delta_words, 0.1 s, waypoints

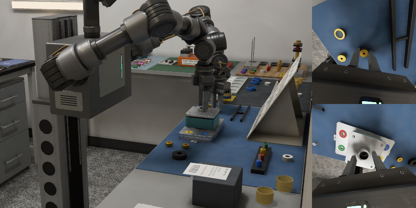R 177 458 1591, 0 100 0, 18 0 -98, 47. L 265 545 1845, 0 100 0, 64 0 -77, 25. Base. Camera 566, 0 28 96, 100 0 0

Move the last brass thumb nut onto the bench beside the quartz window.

R down 12 L down 4 away 1 close 4 B500500500
